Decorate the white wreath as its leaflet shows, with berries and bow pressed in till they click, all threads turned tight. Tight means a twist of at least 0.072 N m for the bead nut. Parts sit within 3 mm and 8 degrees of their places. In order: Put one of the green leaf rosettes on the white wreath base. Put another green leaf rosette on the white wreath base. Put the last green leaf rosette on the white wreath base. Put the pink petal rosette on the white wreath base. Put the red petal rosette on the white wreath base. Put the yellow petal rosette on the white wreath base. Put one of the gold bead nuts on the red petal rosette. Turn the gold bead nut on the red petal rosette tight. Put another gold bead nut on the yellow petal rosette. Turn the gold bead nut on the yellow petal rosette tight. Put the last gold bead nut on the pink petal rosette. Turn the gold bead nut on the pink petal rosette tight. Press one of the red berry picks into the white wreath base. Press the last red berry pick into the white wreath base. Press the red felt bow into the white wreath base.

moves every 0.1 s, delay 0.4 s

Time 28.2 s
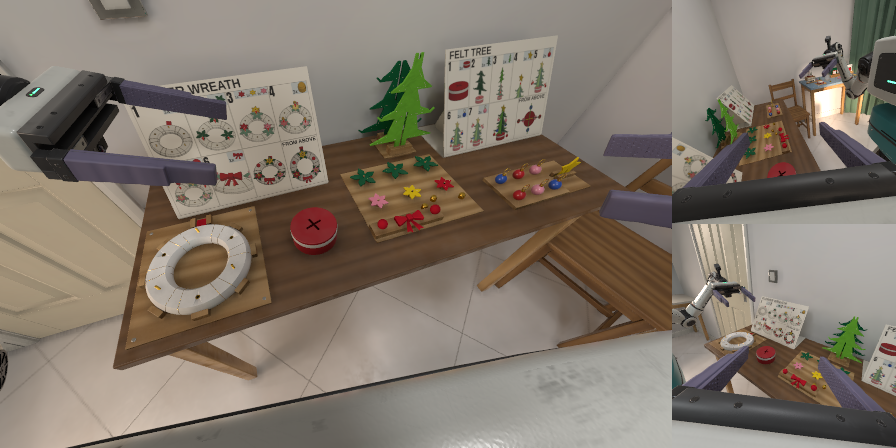C552 R571539301426534558564508577128e618584229 L463542320594528518518503402128e389577256 E490552

hold
R500497500 L500497500
R500490500e500491500 L500490500e500491500
R500482500e500482500 L500482500e500482500
R500477500e501477501 L500477500e500477501
R500475500e503476502 L500475500e499477502
R500477500e501478501 L500478500e500479501
R500482500e498481499 L500482500e500481499
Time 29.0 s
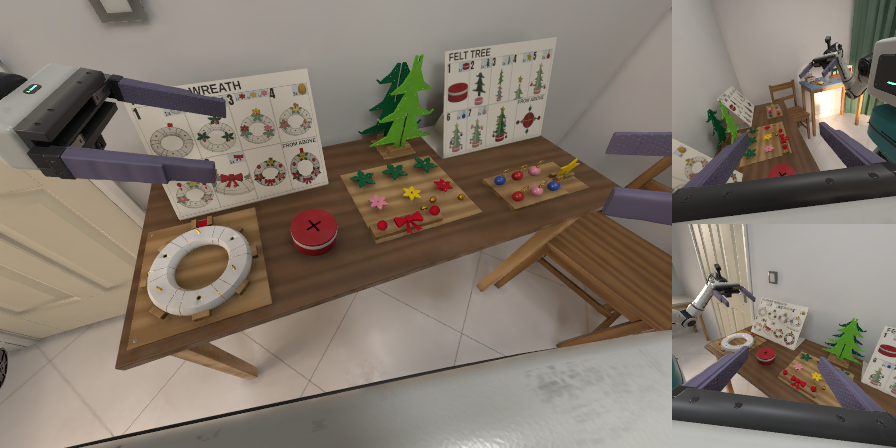C552 R571539301426534558564508577128e618584229 L463541320594528518518502402128e389578257 E490552

R500488500e495486497 L500488500e500484496
L500495500e500493497
hold
hold
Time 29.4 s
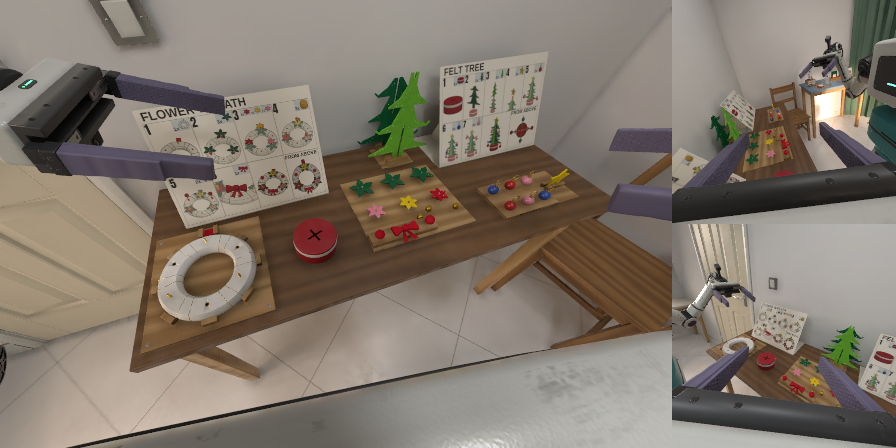C552 R571538301426534558564508577128e619583230 L463540320594528518518503402128e389576257 E490552

hold
hold
B498500502
B491500512
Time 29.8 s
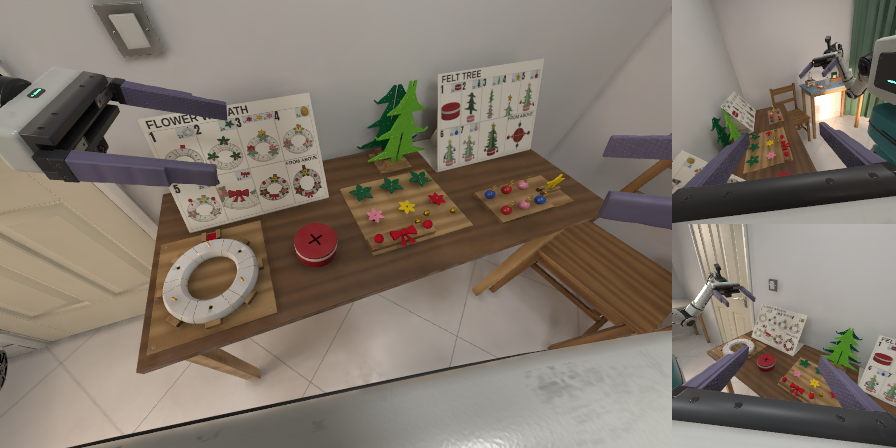C552 R571540301426534558564508577128e618584229 L463542320594528518518503402128e389577256 E490552

B480500528
R499499498 L499499497 B468499544
B458498556
R500499499 L499499498 B453497563
B452497564
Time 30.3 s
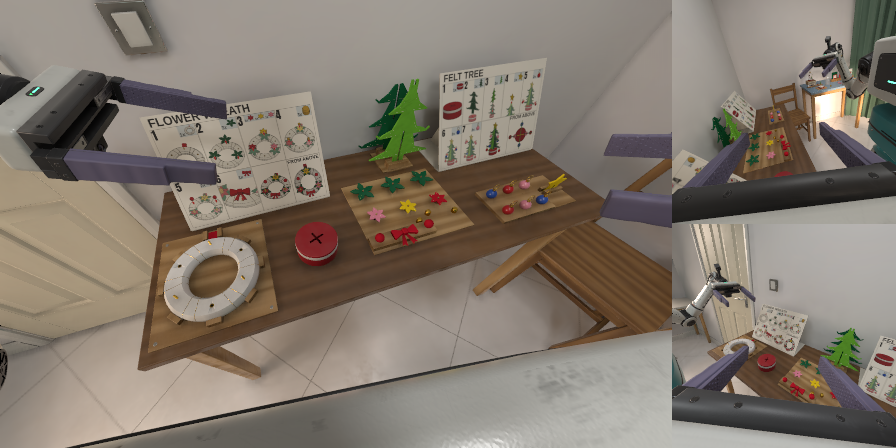C552 R571539301426534558564508577128e618584229 L463542320594528518518502402128e389577256 E490552

B455497560
B462498552
B471499539
L501501502 B483500523
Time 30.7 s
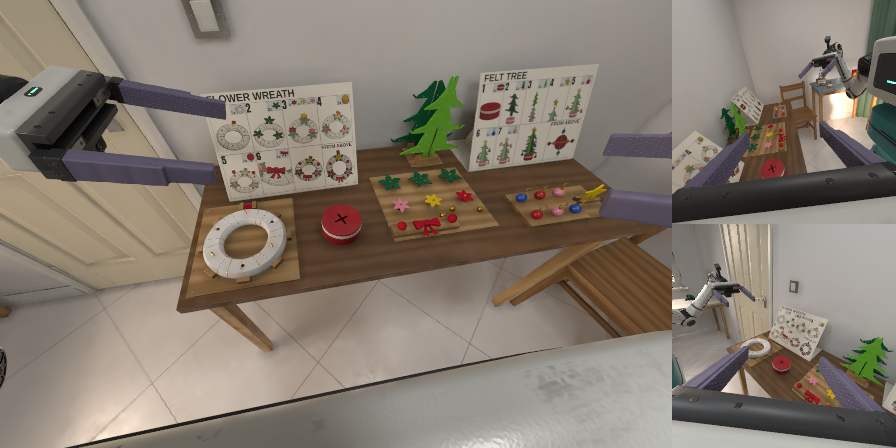C552 R571539301426534558564508577128e618583230 L463541320594528518518503402128e389577251 E490552

B496500510
R501501501 L502501503 B508500513
R500501502 L501501503 B516500528
L498500501 B522501545
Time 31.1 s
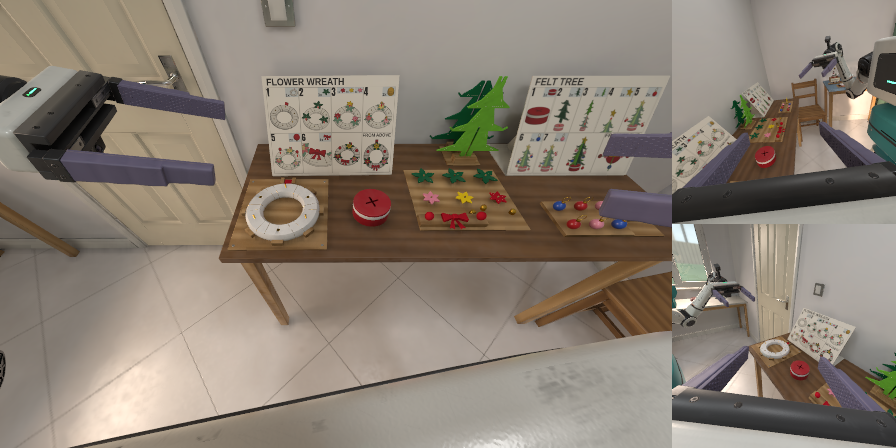C552 R571539302426534558564508577128e618584230 L463541320594528519519503402128e389577256 E490552

B527501557
R499500501 B530502564
B530502565
B528502561
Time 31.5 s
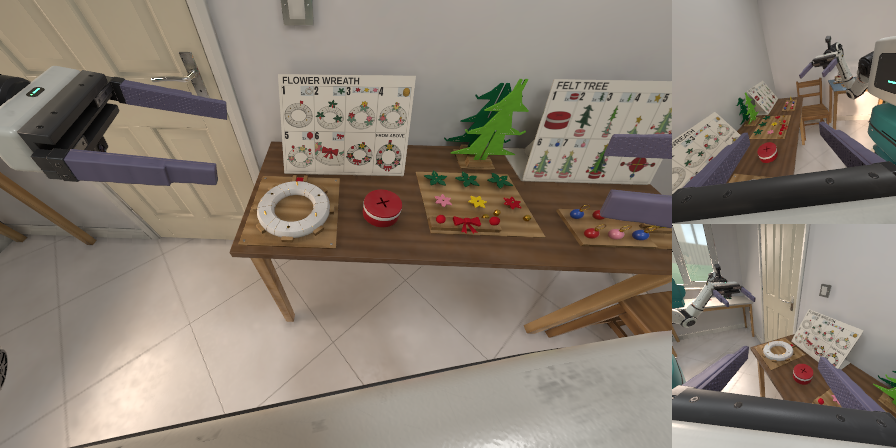C552 R571539301426534558564508577128e618584229 L463541320594528519519503402128e389577257 E490552

B524501552
B518501539
B510501523
R501499498 L501500499
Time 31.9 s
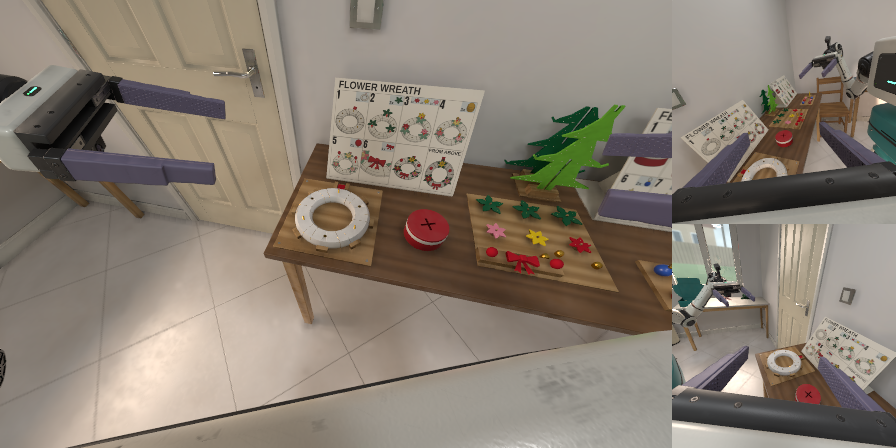C552 R571539302426534558564508577128e617583233 L463541320594528519519502402128e388577255 E490552

hold
hold
hold
R500500500
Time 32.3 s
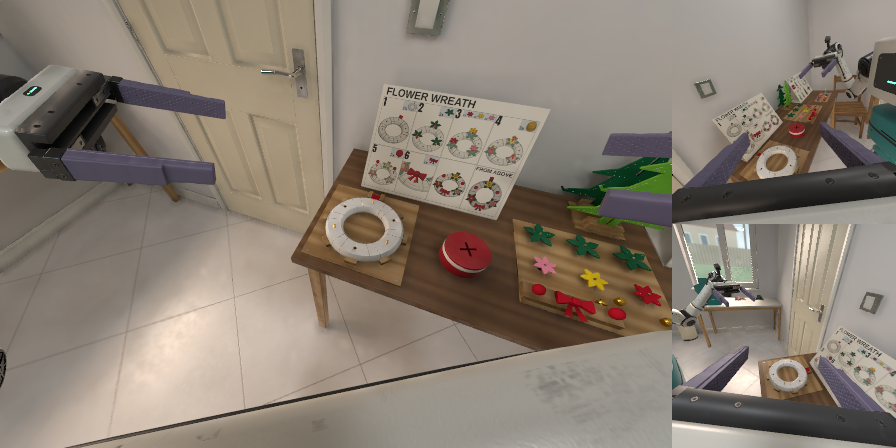C552 R571539302426535558563508577128e618583229 L463541320594528518518502402128e389577256 E490552

hold
hold
hold
E499499
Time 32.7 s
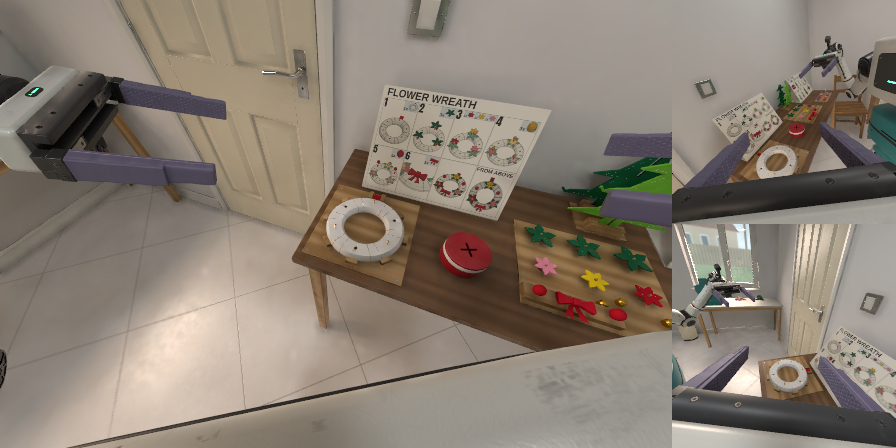C552 R571539301426534558564508577128e618583229 L463542320594528518518503402128e389577256 E490552

E486488
E459466
E430441
E412426
E415428
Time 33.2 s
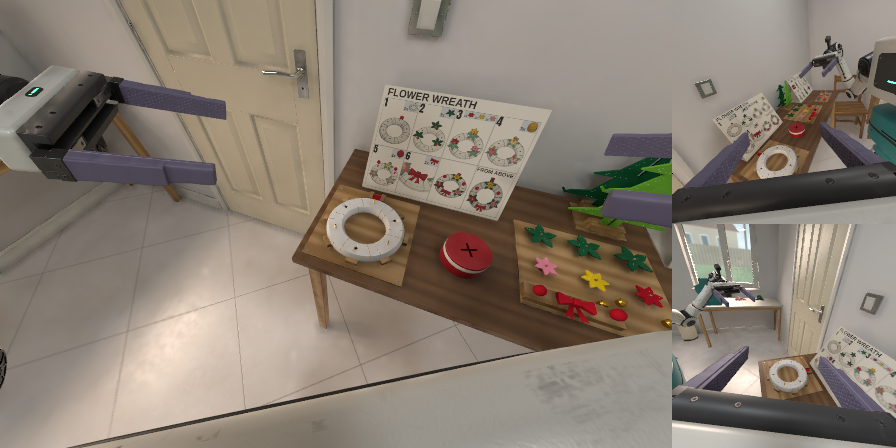C552 R571539301426534558564508577128e618584229 L463542320594528518519503402128e389577256 E490552

E439449
hold
hold
hold
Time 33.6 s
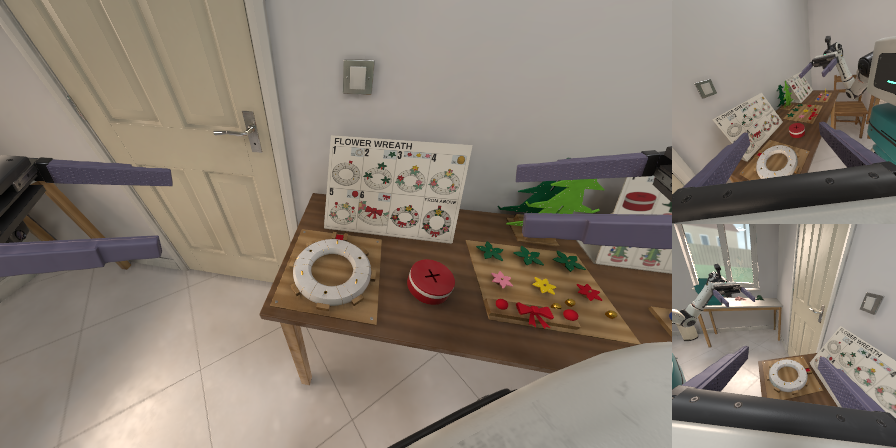C538 R548544316412534534538508592128e614588261 L439546302585528545546503411128e387581220 E473538

hold
hold
hold
R505505512499503499500
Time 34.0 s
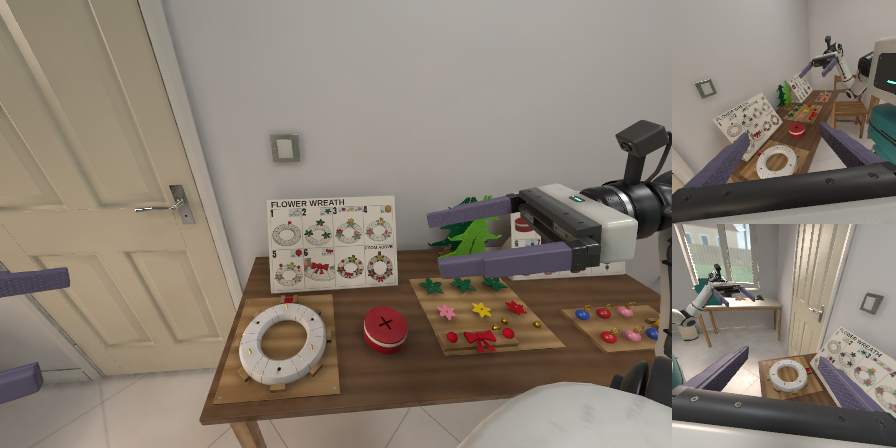C530 R534547321408534520524508597128e608591277 L428549291577528558560503420128e390584201 E464530

R510510525497506497500
R513515535496509496500
R516520542496511495500
R518522544496512495500
R518523544496512494500
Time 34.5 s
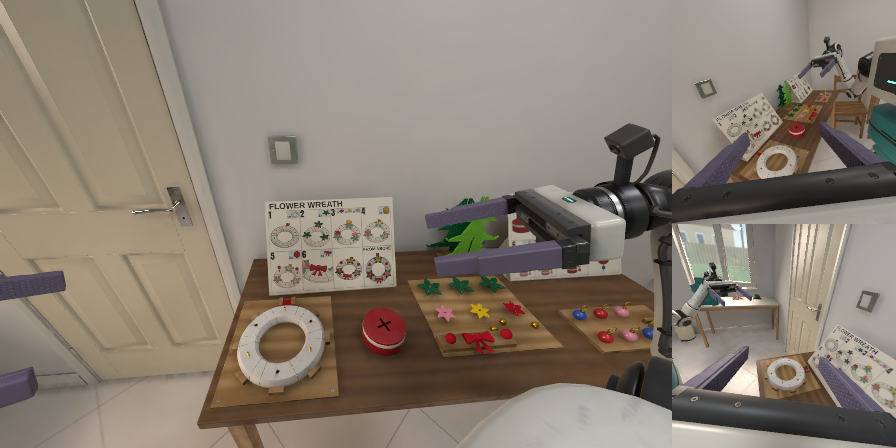C530 R535548325409536522526509596128e607591278 L428549290576528558560503420128e390584201 E464530

R518524544495512494500
R518525543495512494500
R518527542496512494500
R517528541496513494500
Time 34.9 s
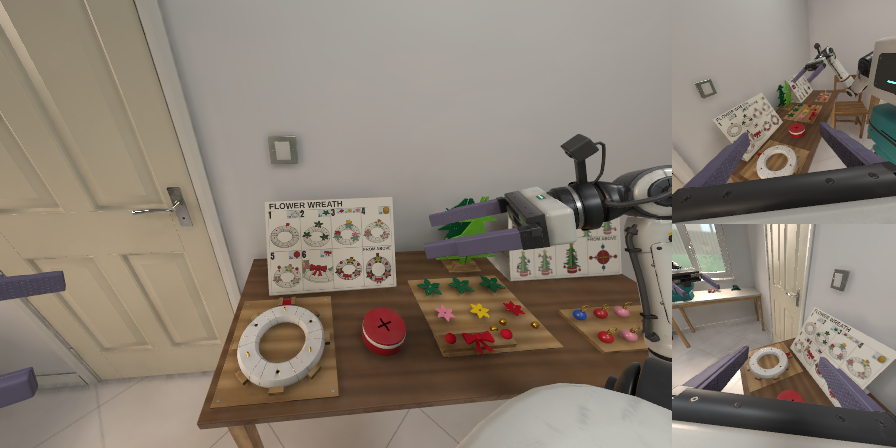C530 R542557343416544533542513590128e609588278 L428549290576528558560503420128e390584201 E464530

R517530540495513494500
R517531539495513494500e506489504
R517533538495514494500
R517534536495514494500
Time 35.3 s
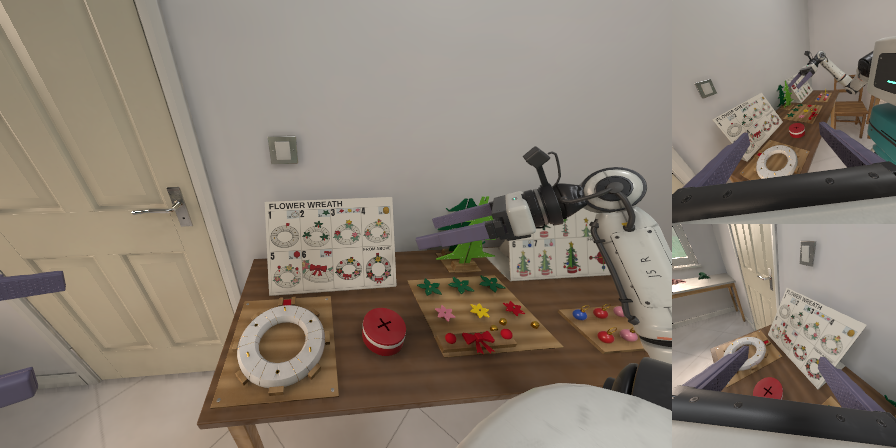C530 R551570364428555544560515579128e612584281 L428549290576528558560503420128e390584201 E464530

R517536534495515494500
R516538532495515493500
R516540529494516492500
R516542527494517492500
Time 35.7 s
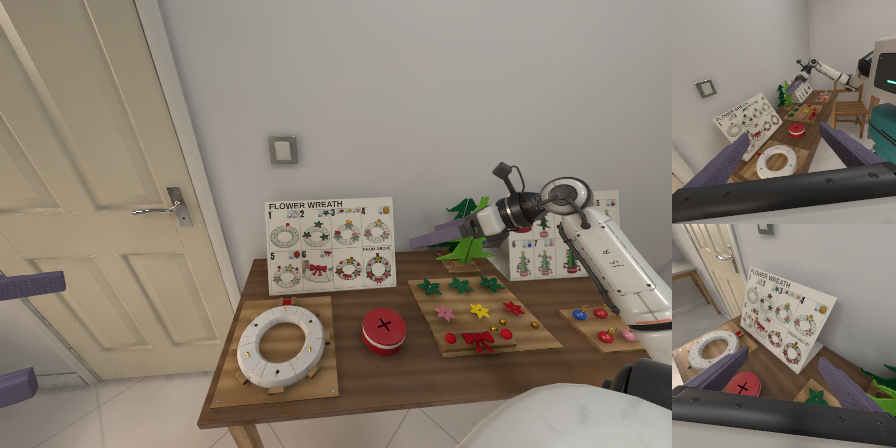C530 R557583379441563550573515567128e614580283 L428549290576528558560503420128e390584201 E464530

R515544523494518492500
R515544519494518492500
R514541513494517493500
R512537508494516493500
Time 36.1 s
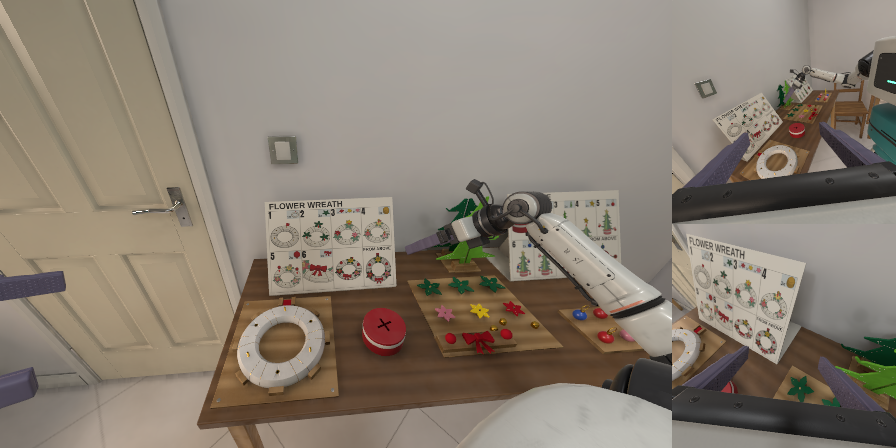C530 R564600392461574555588512547128e615576287 L428549290576528558560503420128e390584201 E464530

R509528505495512494500
R506518502497508496500
R503509500499505498500
hold
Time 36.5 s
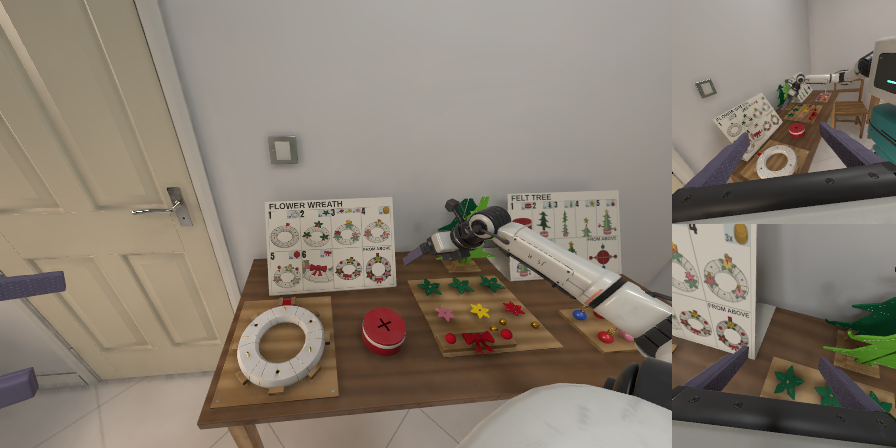C530 R571619400484582554598505522128e614570294 L428549290576528558560503420128e390584201 E464530

R500501500
hold
hold
hold
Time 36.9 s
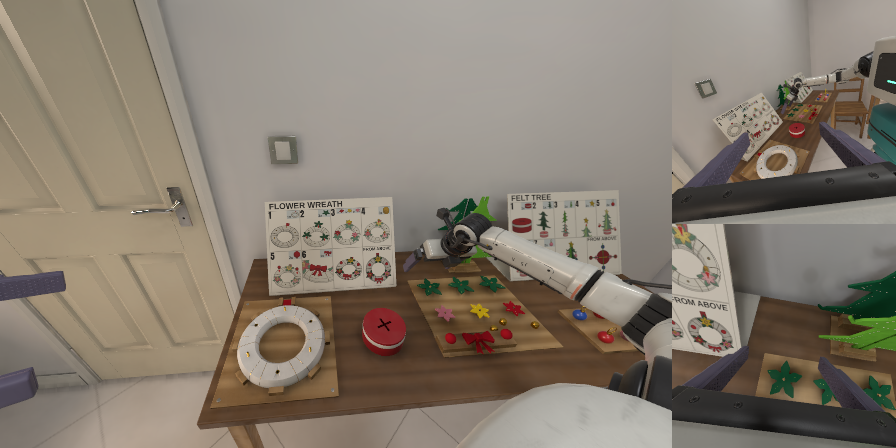C530 R573626400495585552599500510128e612568299 L428549290576528558560503420128e390584201 E464530

R501505498500500500466
R503511496500501500500
R504517494
R505520494500501500500
R505520494
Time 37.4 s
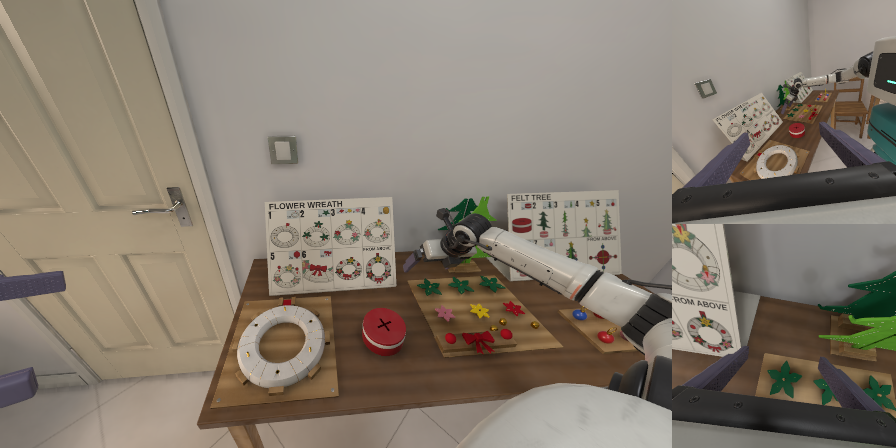C530 R573626401495585552599500511128e612568299 L428549290576528558560503420128e390584201 E464530

R504517495500501500500
R502512497
R500508499
hold
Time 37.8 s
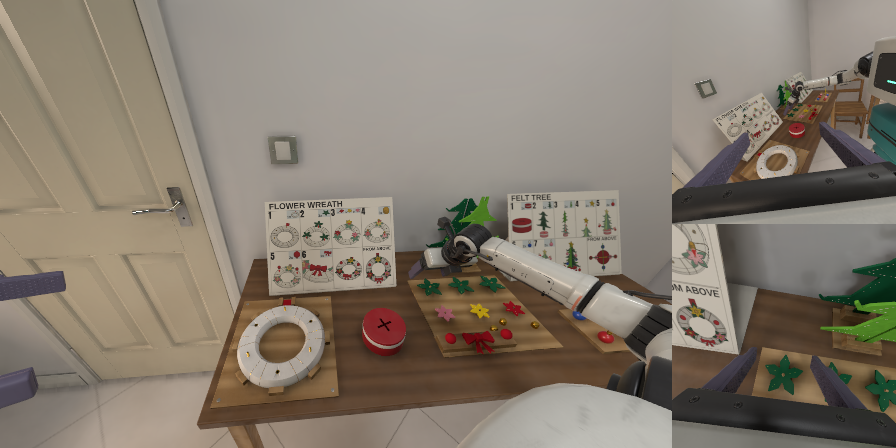C530 R575633398495585552600500509094e612571296 L428549290576528558560503420128e390584201 E464530

hold
hold
R500500500
R500500500500500500484
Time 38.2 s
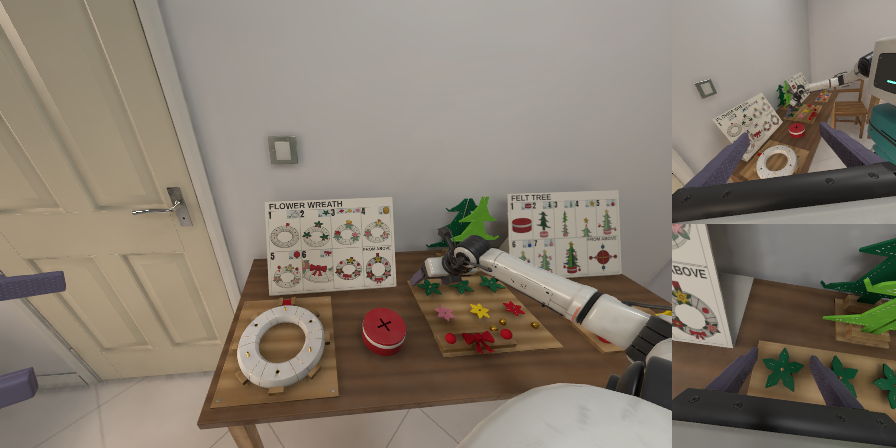C530 R576639397496585552600500509094e612573295 L428549290576528558560503420128e390584201 E464530

hold
hold
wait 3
R500499500
R500492500
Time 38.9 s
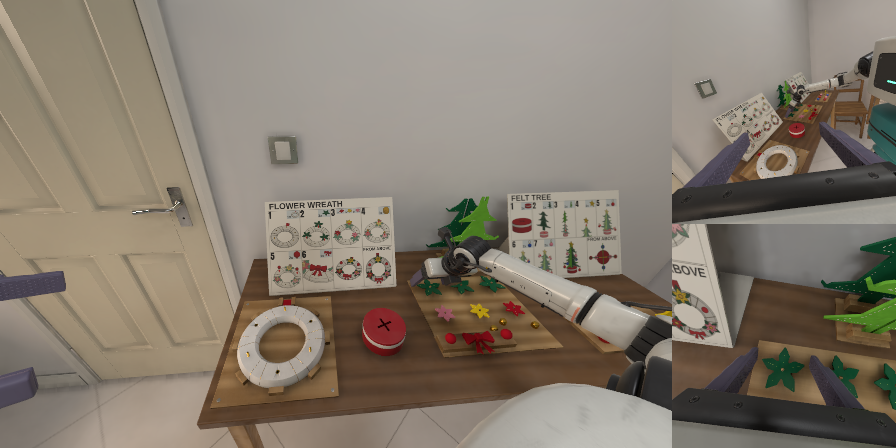C530 R576639397496585552600500508091e612573295 L428549290576528558560503420128e390584201 E464530

R499482500500499500500
R497469499500496500500
R494462497500493500500
R479468491499491500500
R463479484499491500500
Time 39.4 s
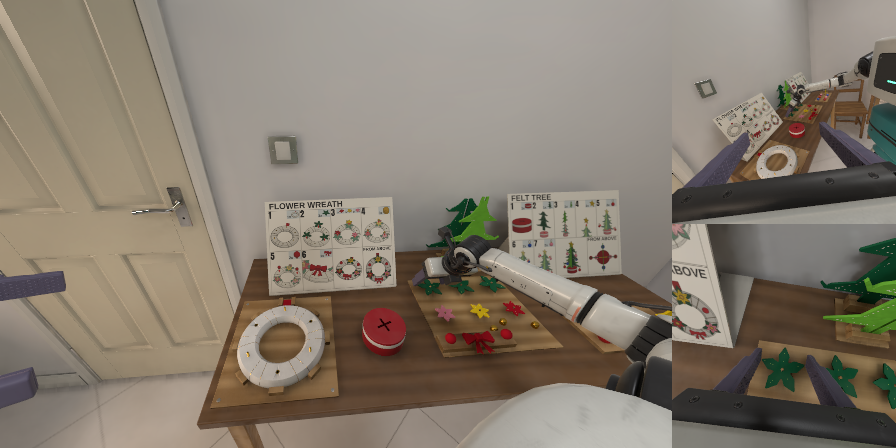C530 R576637397496585552600500508081e612573295 L428549290576528558560503420128e390584201 E464530

R454490481500491500500
R452498479500492500500e499492508
R452501478500492500500e498488512
R452500479500492501500e495487515
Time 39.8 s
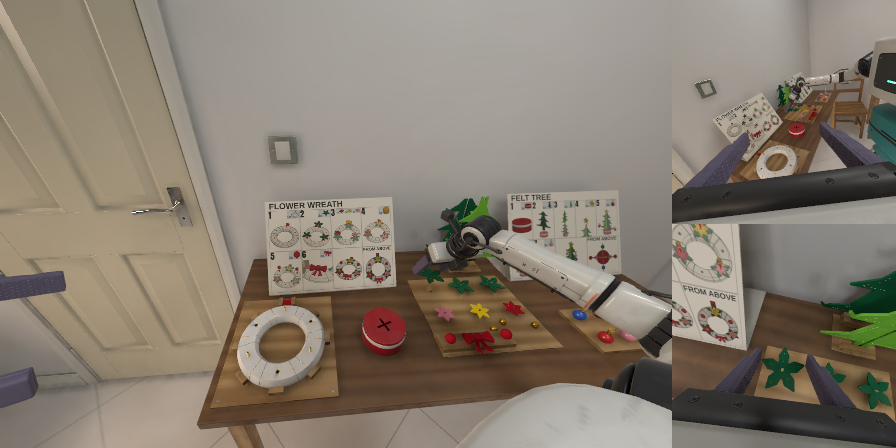C530 R569622394490585551598500520081e614568295 L428549290576528558560503420128e390584201 E464530

R451500479499492501500e492488518
R451500478499492501500e488497518
R452501478500492501500e484514514
R452501478500491501500e478529511
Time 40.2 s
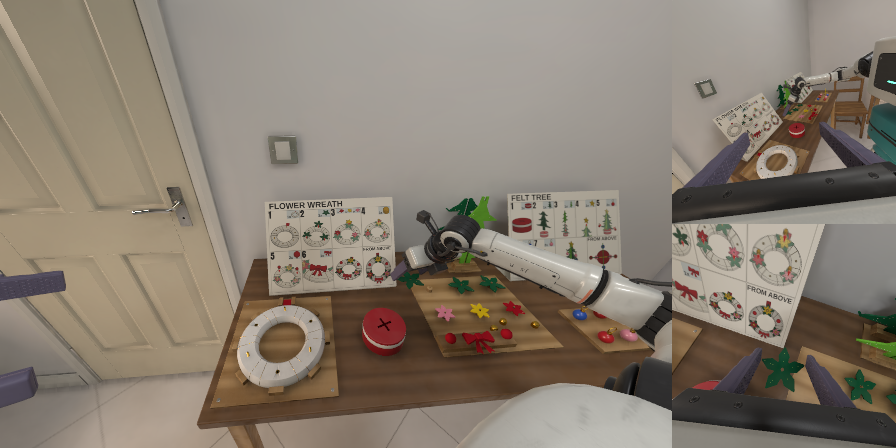C530 R551621386485585550595499530081e614564299 L428549290576528558560503420128e390584201 E464530

R451500478500491501500e473534510
R451500478500492500500e469532511
R451500478500492500500
R451500478499491501500
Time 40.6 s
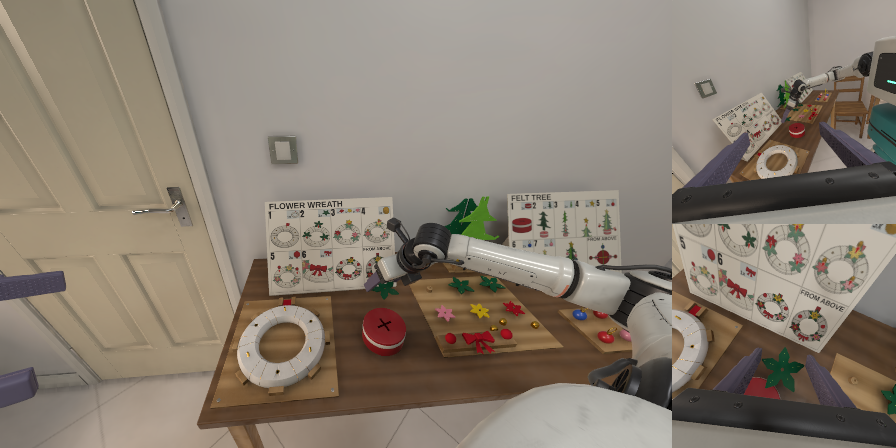C530 R529621376479585548591499541081e609564306 L428549290576528558560503420128e390584201 E464530

R452500478499491501500
R452500478500492501500
R452500478500492501500
R452500478500492500500
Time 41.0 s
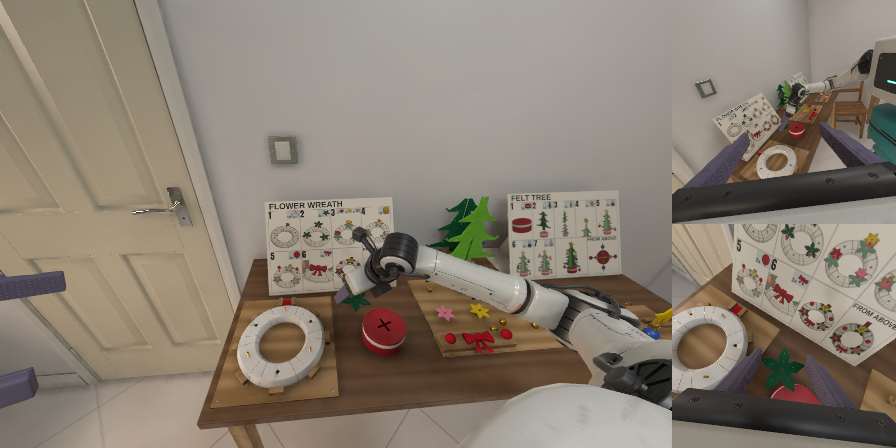C530 R505621365472585544584499554081e591581312 L428549290576528558560503420128e390584201 E464530

R452500479500492500500
R452500478500492501500
R453501478500492501500
R453500478500492500500
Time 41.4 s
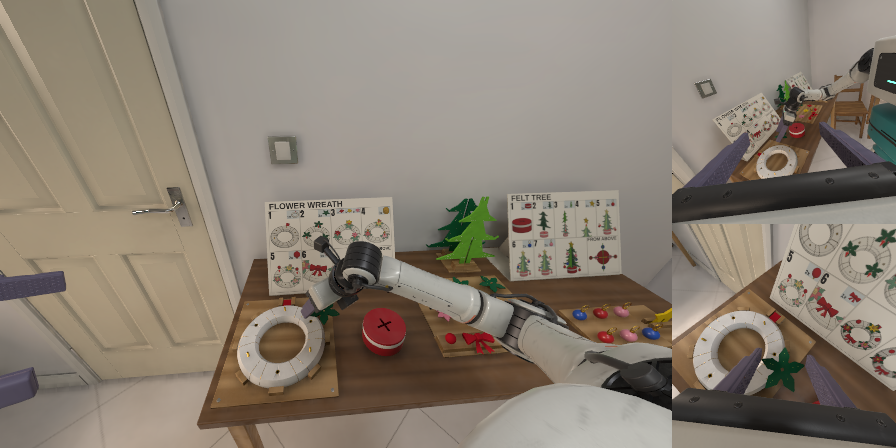C530 R484621356467585540577500564081e573589316 L428549290576528558560503420128e390584201 E464530

R453500478500492500500
R455502479500493501500
R465511483500494501500
R477519489500496501500
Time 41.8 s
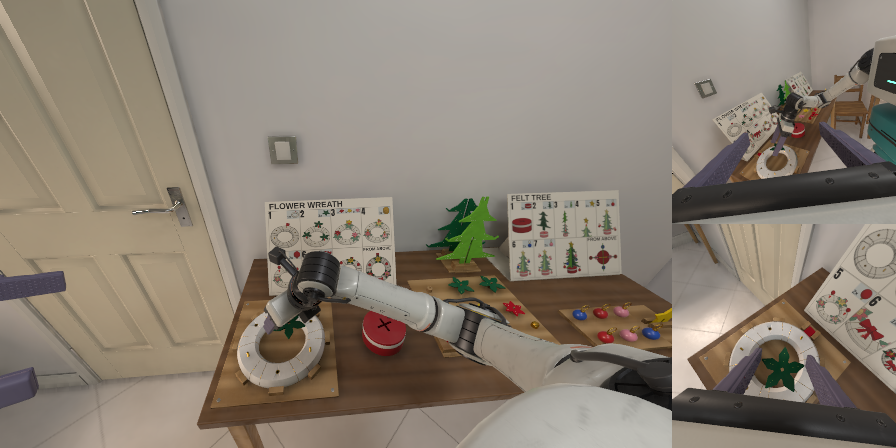C530 R465621347463585536570500572081e560592317 L428549290576528558560503420128e390584201 E464530

R489519494
R497515498
R500508500
R501503500
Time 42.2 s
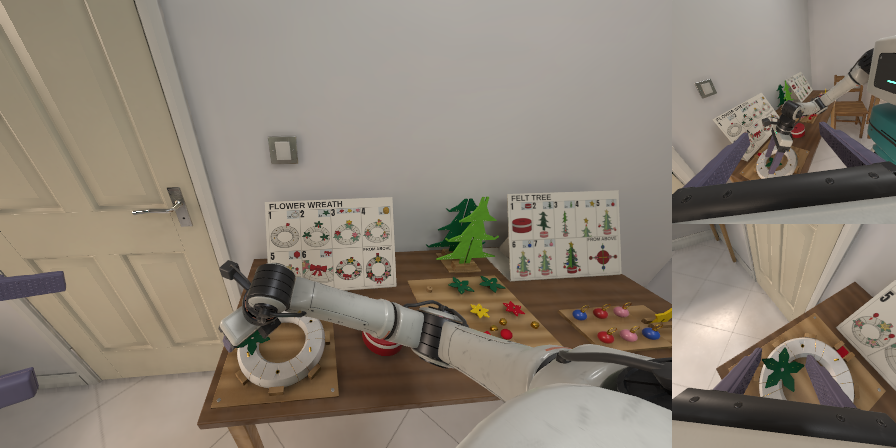C530 R446623339459585532562500579081e544593316 L428549290576528558560503420128e390584201 E464530

R500501500
hold
hold
hold
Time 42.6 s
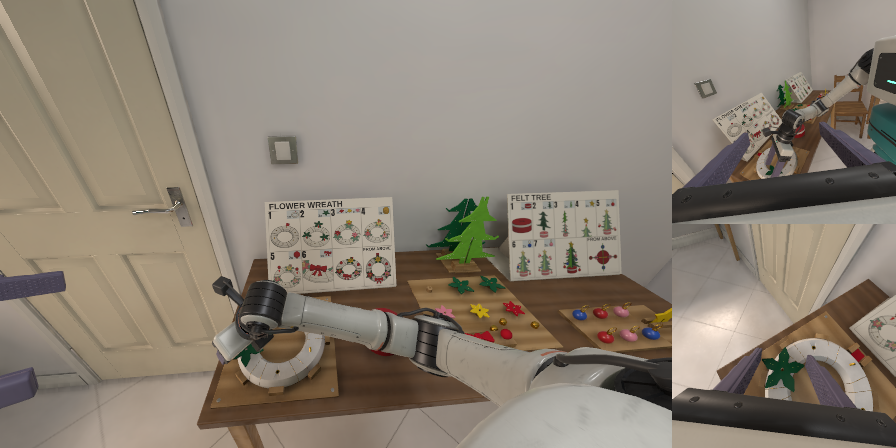C530 R443630337458585532561500580081e543595314 L428549290576528558560503420128e390584201 E464530

R500504501
R500509501
R500510501500500499500
R500509501
R500508500
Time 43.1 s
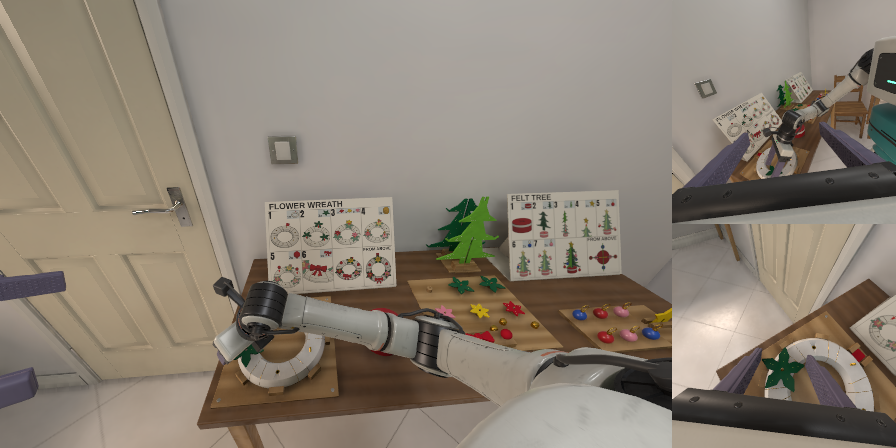C530 R443630337458585532561500580081e543595314 L428549290576528558560503420128e390584201 E464530

R500507499
hold
hold
R500500500
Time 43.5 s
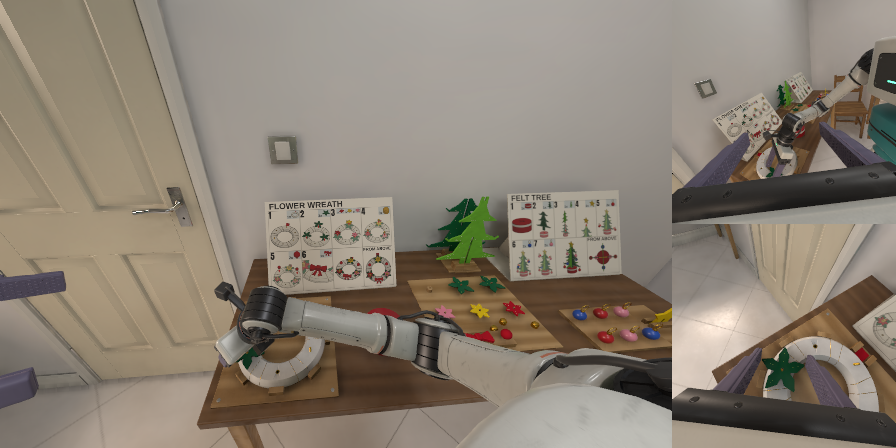C530 R443634337459585532561500580081e543596313 L428549290576528558560503420128e390584201 E464530

hold
R500500500500500500513
hold
hold
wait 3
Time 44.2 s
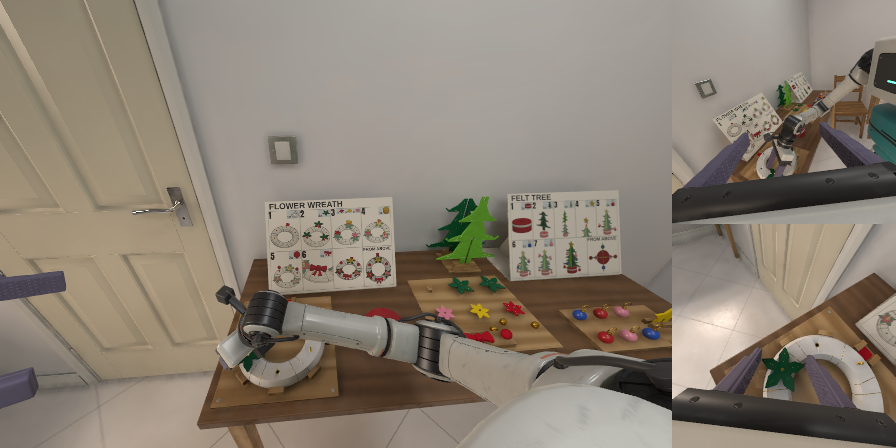C530 R443636337459585532561500580081e544597313 L428549290576528558560503420128e390584201 E464530

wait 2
R500490500500501500500
R502479501500504500500
R508469503500507500500e497488512
R517465507500510500500e503480520
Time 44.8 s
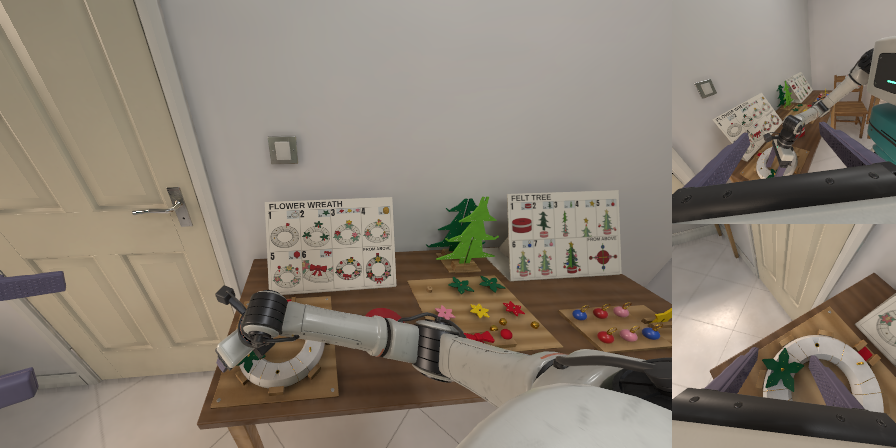C530 R443636337459585532561500580094e544597313 L428549290576528558560503420128e390584201 E464530

R532476512500512500500e519481518
R544490516500512500500e532490510
R549498518500512500500
R550501518500511500500
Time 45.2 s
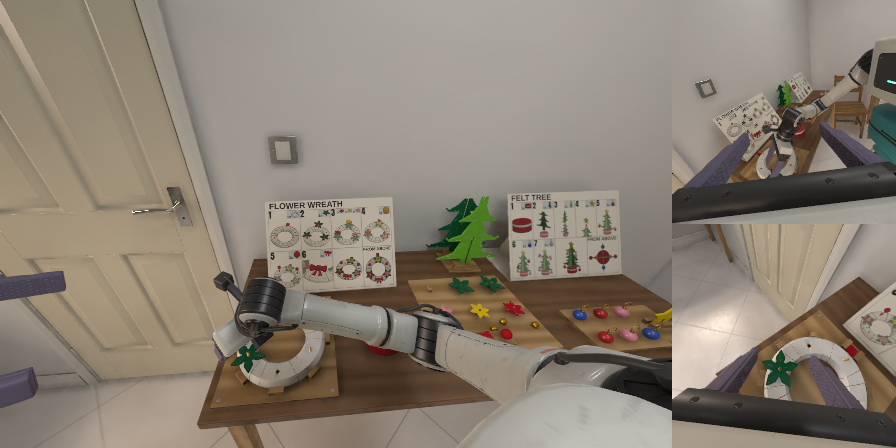C530 R446625338461585535567500575094e543594315 L428549290576528558560503420128e390584201 E464530

R550501518500511499500
R550501518500511499500
R549500518500511500500
R549500518500511500500
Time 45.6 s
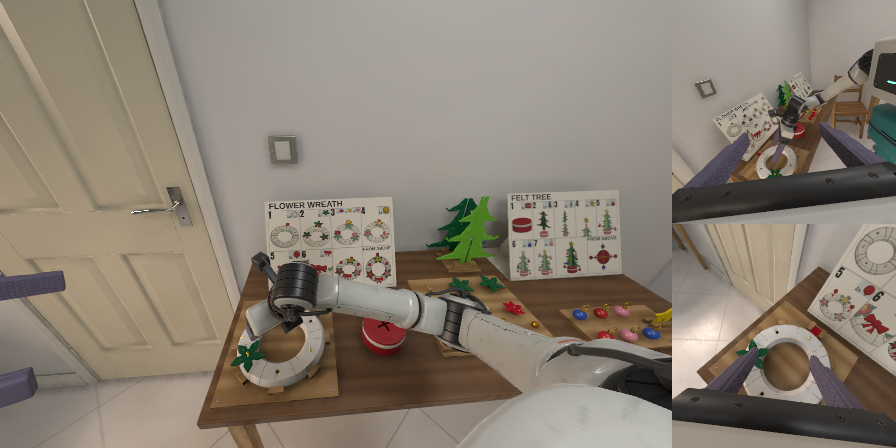C530 R465621345467585542579501561094e555589320 L428549290576528558560503420128e390584201 E464530

R550501518500511499500
R550501517500511499500
R550500517500511500500
R550500518500511500500
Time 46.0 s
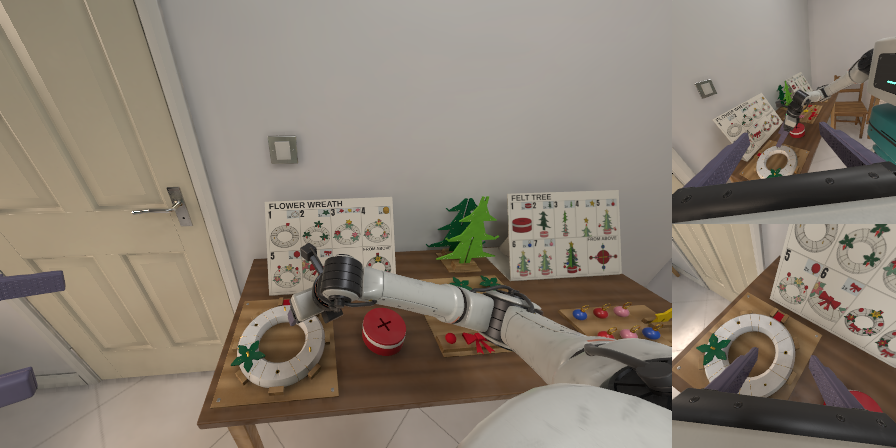C530 R487621353474585547588501547094e574585319 L428549290576528558560503420128e390584201 E464530

R550500518500511499500
R549500518500511499500
R550501517500511500500
R550501517500511500500
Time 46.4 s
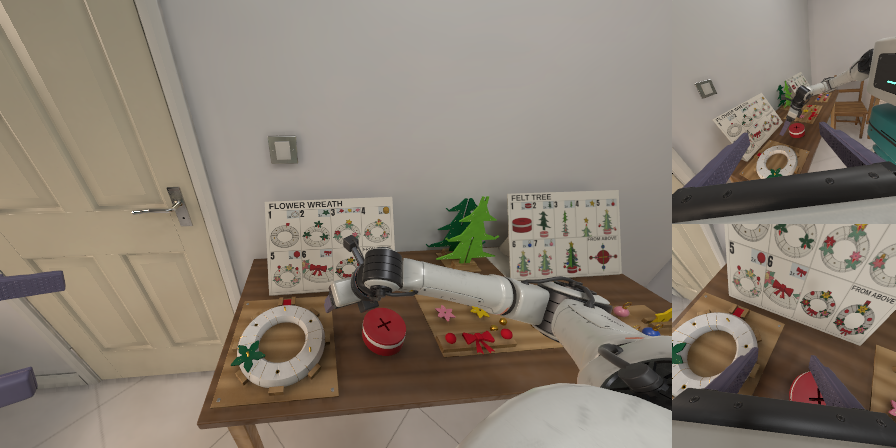C530 R509621361483585550595501532094e592577315 L428549290576528558560503420128e390584201 E464530

R550500517500510499500
R550500518500511499500
R550500517500511500500
R550500517500511500500
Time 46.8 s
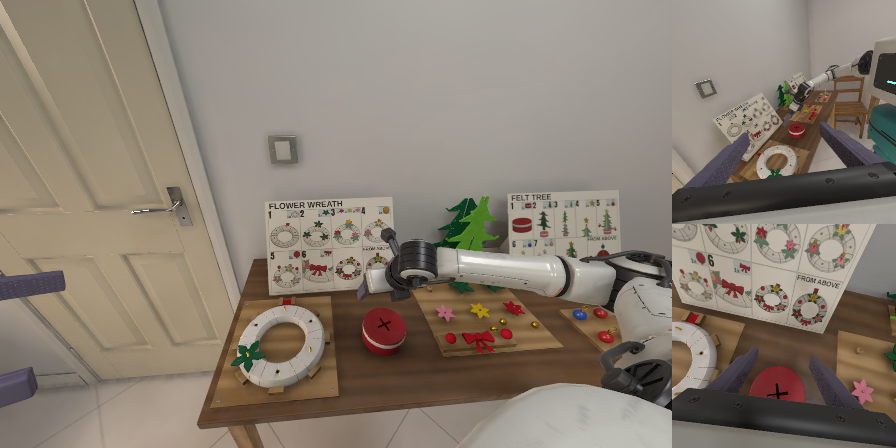C530 R534621369492585553599501513094e609553309 L428549290576528558560503420128e390584201 E464530

R550499517500511500500
R550500517500511500500
R550500517500511499500
R550500517500511499500
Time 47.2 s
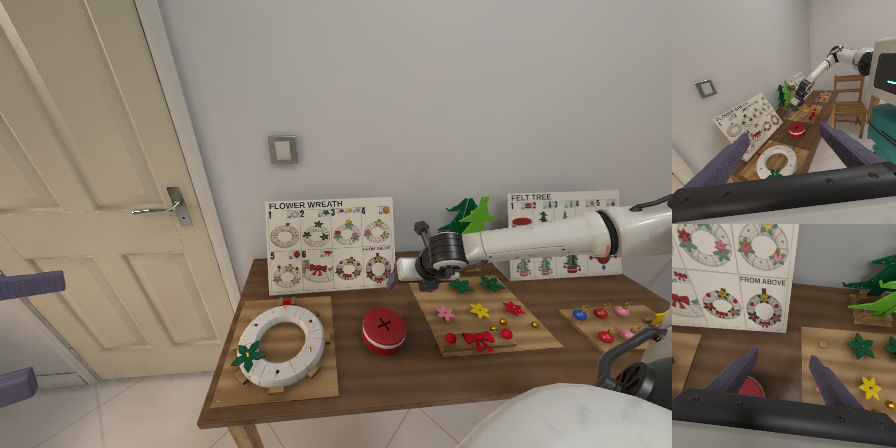C530 R553621376500585553600500499094e611532308 L428549290576528558560503420128e390584201 E464530

R550500517500510499500
R549501517500510500500
R546504515500511500500
R541508514501510499500
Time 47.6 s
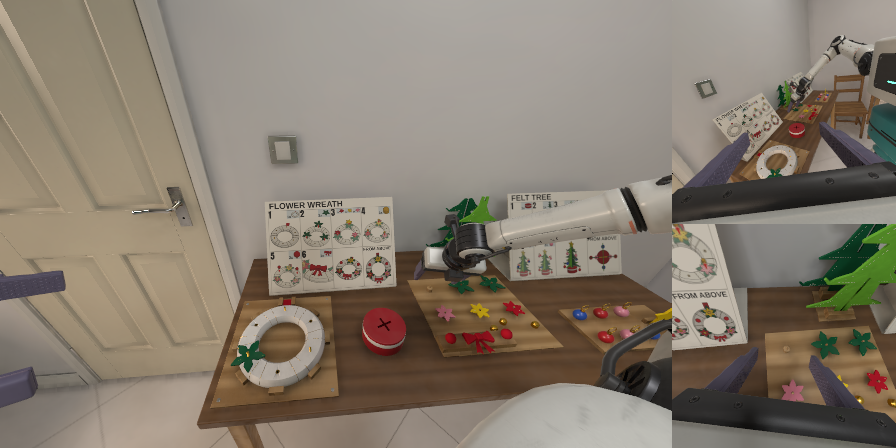C530 R575621384509585552598500482094e610519305 L428549290576528558560503420128e390584201 E464530

R527518509501506499500
R513525504
R505523501
R501516500
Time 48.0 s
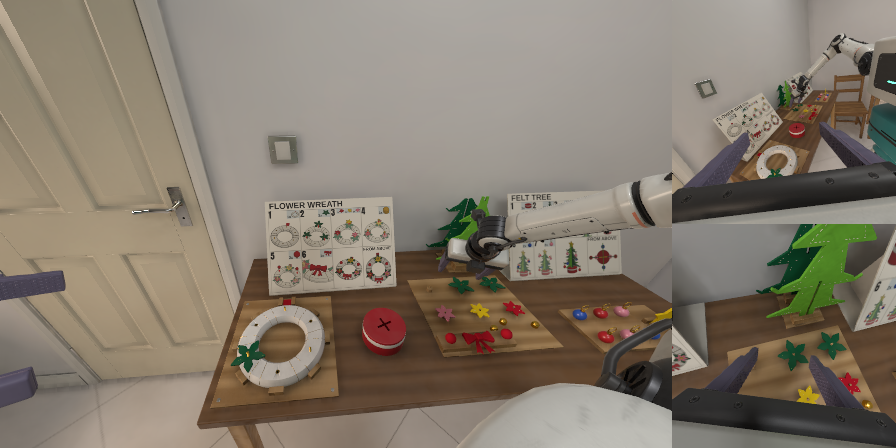C530 R597622391517585550594500467094e610517304 L428549290576528558560503420128e390584201 E464530

R500508500
R500503500
hold
hold
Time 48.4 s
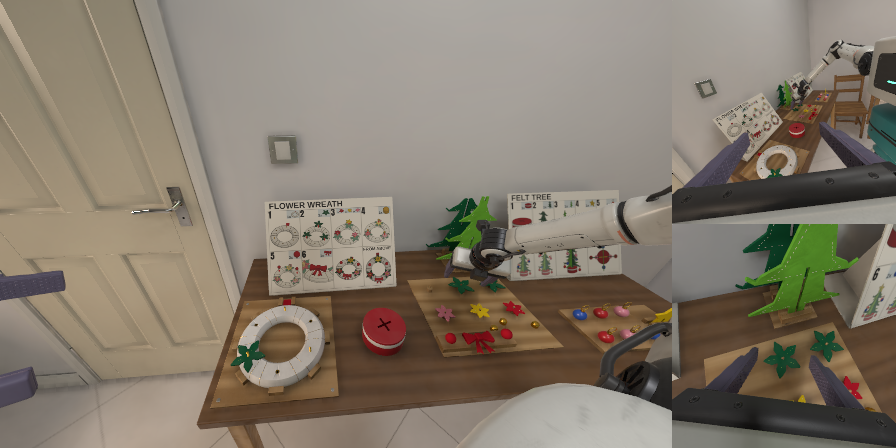C530 R602632393519584550593500464094e611525306 L428549290576528558560503420128e390584201 E464530

hold
R499507500499501500500
R500513500499502500500
R501513500
R500509500
